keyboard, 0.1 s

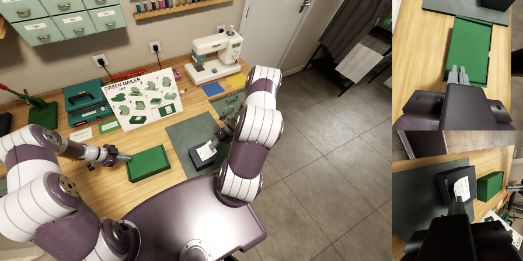R 88 746 372, -58 76 -28, -69 -65 -33, 0. L -357 756 312, 54 81 22, 40 -1 -92, 6. Base. Camera 869, 0 84 53, 100 0 0

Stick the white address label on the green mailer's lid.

R> a1 r7 s1 x1 L> z2
